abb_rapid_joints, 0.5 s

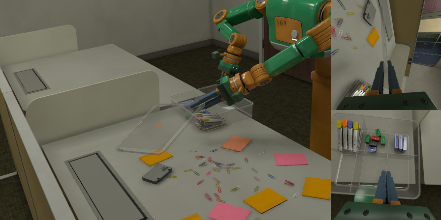R joints 42 68 -81 142 -155 78 83, 309 -191 43, 44 -2 -90, -5 -100 0, 2. L joints 93 34 -127 87 153 14 -134, 548 49 144, 71 -54 -45, 43 -17 89, 9. Torso joints 755. Camera 1131 1105 668, -38 -84 -40, -89 45 -10
T_ROB_R: MoveAbsJ [42.0,67.6,-81.0,142.3,-155.3,78.2,83.1], vmax, fine, tool0;
T_ROB_R: g_MoveTo 1.8;
T_ROB_L: MoveAbsJ [93.4,33.5,-127.1,87.2,153.4,14.4,-133.9], vmax, fine, tool0;
T_ROB_L: g_MoveTo 8.9;
Set_torso [754.6];

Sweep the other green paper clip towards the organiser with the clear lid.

T_ROB_R: MoveAbsJ [42.0,67.7,-81.1,141.7,-154.9,77.5,82.8], vmax, fine, tool0;
T_ROB_R: g_MoveTo 3.9;
T_ROB_L: MoveAbsJ [98.0,38.3,-130.3,92.9,153.8,11.5,-133.8], vmax, fine, tool0;
T_ROB_L: g_MoveTo 6.0;
